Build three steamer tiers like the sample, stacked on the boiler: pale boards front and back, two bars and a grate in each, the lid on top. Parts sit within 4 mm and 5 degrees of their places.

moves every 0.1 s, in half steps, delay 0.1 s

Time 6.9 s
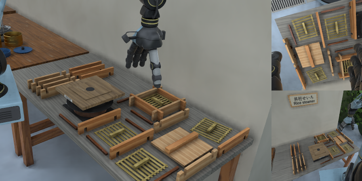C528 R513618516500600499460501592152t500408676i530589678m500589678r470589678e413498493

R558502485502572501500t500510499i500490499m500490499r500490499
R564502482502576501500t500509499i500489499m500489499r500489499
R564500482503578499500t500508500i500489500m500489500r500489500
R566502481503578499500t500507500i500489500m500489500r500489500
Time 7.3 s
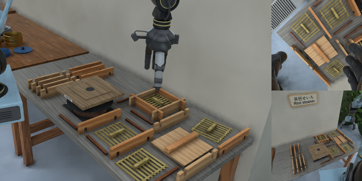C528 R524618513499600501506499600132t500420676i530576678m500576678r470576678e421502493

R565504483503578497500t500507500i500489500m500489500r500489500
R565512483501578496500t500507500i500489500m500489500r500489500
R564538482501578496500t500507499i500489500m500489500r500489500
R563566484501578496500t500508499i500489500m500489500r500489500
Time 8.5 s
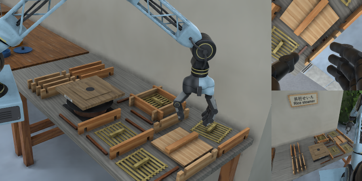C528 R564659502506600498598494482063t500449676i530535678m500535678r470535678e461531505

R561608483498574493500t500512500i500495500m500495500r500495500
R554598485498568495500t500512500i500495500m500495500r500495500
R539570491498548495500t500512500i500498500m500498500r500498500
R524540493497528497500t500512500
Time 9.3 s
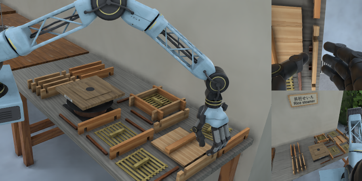C528 R580686498506599491566490426030t500470676i530523678m500523678r470523678e478557515

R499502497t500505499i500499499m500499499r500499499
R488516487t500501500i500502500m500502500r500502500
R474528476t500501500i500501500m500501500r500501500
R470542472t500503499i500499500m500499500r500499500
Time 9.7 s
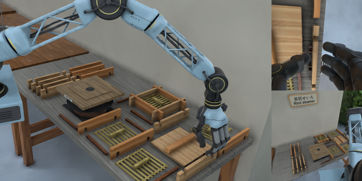C528 R579687497506599491566489426024t500474675i530521677m500521677r470521677e478557515

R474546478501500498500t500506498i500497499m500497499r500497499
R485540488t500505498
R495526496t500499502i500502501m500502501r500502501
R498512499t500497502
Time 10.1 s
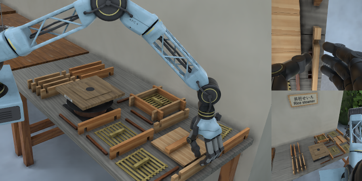C528 R574695492507599492566489426020t500477674i530521677m500521677r470521677e478557512

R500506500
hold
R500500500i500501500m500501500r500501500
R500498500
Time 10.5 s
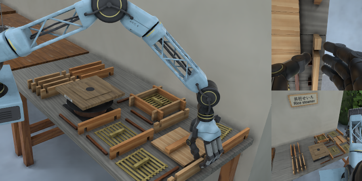C528 R574697492507599492566489426024t500475675i530523678m500523678r470523678e479558512

R500488500
R500476500e494486494
R500460500e487476493
R502450501
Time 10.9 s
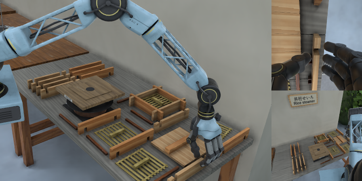C528 R574695492507599492566489426025t500475676i530523678m500523678r470523678e478557512

R511454510
R522468521499500502500
R529484527
R527494525
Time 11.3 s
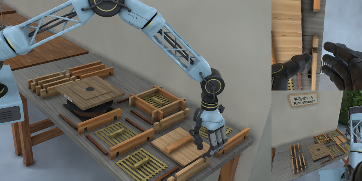C528 R577686495507599492566489426025t500475676i530523678m500523678r470523678e476554513

R516500516
hold
hold
R500498500
hold
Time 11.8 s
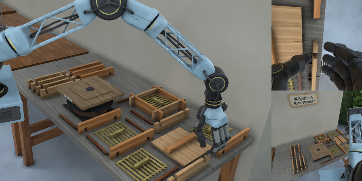C528 R580686497506599491566489426025t500475676i530523678m500523678r470523678e478557514

R494498494
R484498486
R468498470
R456498461
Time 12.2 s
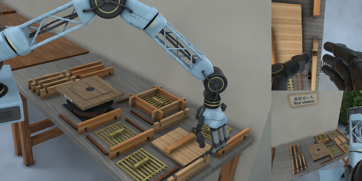C528 R578685496506599491566489426025t500475676i530523678m500523678r470523678e477555514

R460498464500502500500
R474498478
R489502490
R497500497500500500500
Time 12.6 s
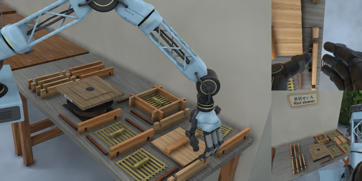C528 R571685490507599492565489425025t500475676i530523678m500523678r470523678e474549511

hold
hold
R486516486
R469534474
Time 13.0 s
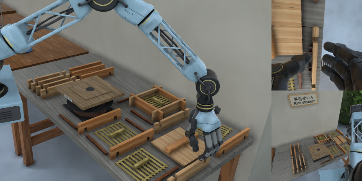C528 R571685489507599492565489425025t500475676i530523678m500523678r470523678e474549511

R465548468
R472548477
R483542488
R492528493
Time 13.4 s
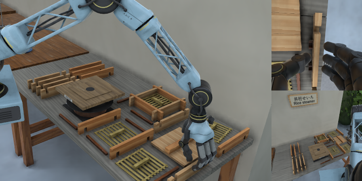C528 R564695484506599492565489425025t500475676i530523678m500523678r470523678e475550508

R501512498
R500504500
hold
hold
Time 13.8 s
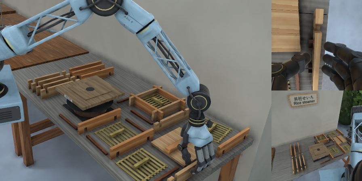C528 R564698484507599492565489425025t500475676i530523678m500523678r470523678e476552508

Rt500501500i500498500m500498500r500498500
Rt500504500i500495500m500495500r500495500
hold
Rt500504500i500495500m500495500r500495500
Rt500504500i500495500m500495500r500495500
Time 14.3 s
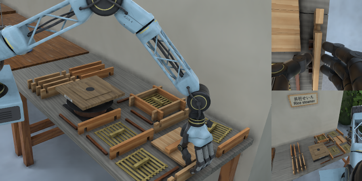C528 R564697484507599492565489425018t500478676i530519678m500519678r470519678e476551508

Rt500504500i500495500m500495500r500495500
Rt500504500i500495500m500495500r500495500
Rt500499500i500495500m500495500r500495500
Rt500502499i500498499m500498499r500498499
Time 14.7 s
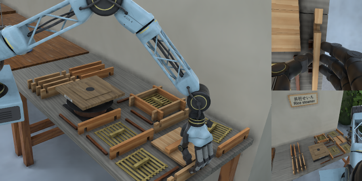C528 R564697484507599492565489425011t500480676i530515679m500515679r470515679e476551508

Rt500508497i500497498m500497498r500497498
Rt500514494i500496497m500496497r500496497
Rt500514495i500495498m500495498r500495498
R500498500t500513495i500494498m500494498r500494498
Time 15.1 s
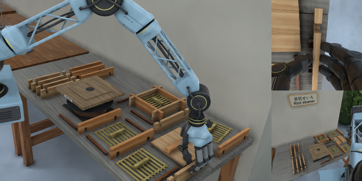C528 R564698484507599492565489425009t500481675i530514678m500514678r470514678e476551508

R499486502
R495468507500498500500
R480436527500490500500
R463408551500482500500
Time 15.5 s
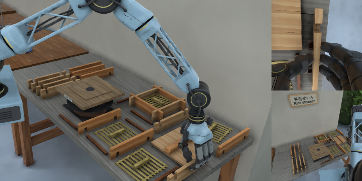C528 R563694485507599492566489426009t500482675i530514678m500514678r470515678e474550508

R445392578500474500500
R431394599499468502500
R421404610499464502500
R418418613499462502500
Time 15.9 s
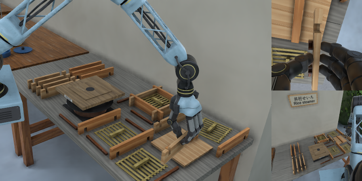C528 R553675498509599493577489438009t500482675i530514678m500514678r470515678e461532513

R418446613499462502500
R417476615501462503500
R417496615501462504500
R416500612499462502500
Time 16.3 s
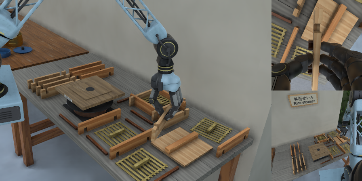C528 R537664521510599495591489460009t500482675i530514678m500514678r470515678e445518520

R418500613499462502500
R418498613501462503500
R418500611501462503500
R418500611501462503500e465482520
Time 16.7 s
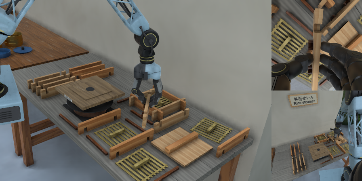C528 R520664544510599497598489486009t500482675i530514678m500514678r470515678e435512526

R416500610501462503500e469486521
R418500611501462503500e470488525
R418500611502462501500e470492530
R418500613500462500500e472494530
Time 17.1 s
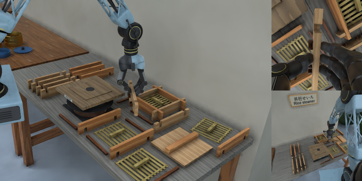C528 R501664570510600501598490517009t500482675i530514678m500514678r470515678e428509531

R418500611500462500500
R418500611501462503500
R416500610501462503500
R419500609501462503500
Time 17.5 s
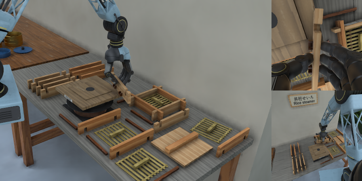C528 R485664593509600503590490542009t500482675i530514678m500514678r470515678e423509538

R420500605502464501500
R429500598502468501500
R448500569500476500500
R469500540500486500500
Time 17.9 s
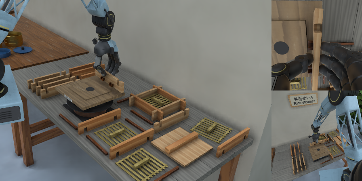C528 R471664612508600505578491561009t500482675i530514678m500514678r470515678e419510546

R488498515
hold
R500498500502500501500
hold
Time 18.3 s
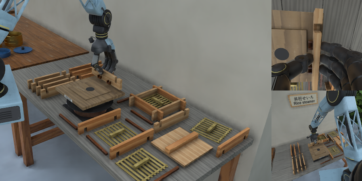C528 R467664617507600506574491566009t500482675i530514678m500514678r470515678e418510548

hold
R498504495
R493508491
R490512486
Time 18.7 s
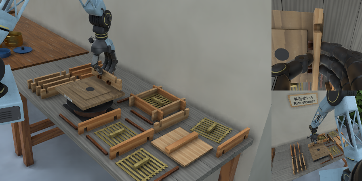C528 R466665617507600506574490566009t500482675i530514678m500514678r470515678e418510548

R489514483
R492514487
R496512494
R498510499
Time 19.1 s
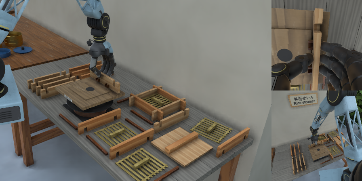C528 R464667614507600506574490566009t500482675i530514678m500514678r470515678e418510548

R500508500
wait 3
Rt500506498i500496499m500496499r500496499
Rt500501500i500499500m500499500r500499500
Rt500499500i500501500m500501500r500501500
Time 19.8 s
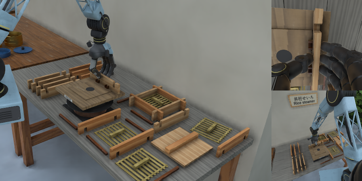C528 R464669614507600506574490566009t500482675i530514678m500515678r470515678e419511549

hold
Rt500499500i500501500m500501500r500501500
Ri500501500m500501500r500501500
Rt500496500i500504500m500504500r500505500
Rt500492500i500507500m500507500r500507500
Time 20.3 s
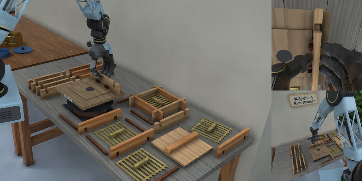C528 R464669614507600506574490566013t500480676i530516678m500516678r470516678e419511549

Rt500493500
Rt500497500
hold
hold
R500494500
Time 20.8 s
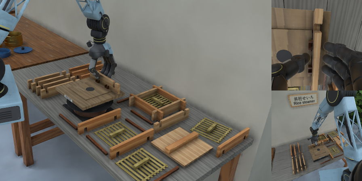C528 R464669614507600506574490566026t500474676i530523678m500523678r470523678e419511549

R501480498500498500500
R512462489500492500500
R537448473500478500500
R561454458500466500500
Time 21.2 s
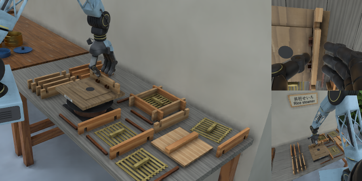C528 R466664613507600507572490569025t500474676i530523678m500523678r470523678e418509546

R578474447500458500500
R584492443500454500500
R588500442500452500500
R589500440500450500500
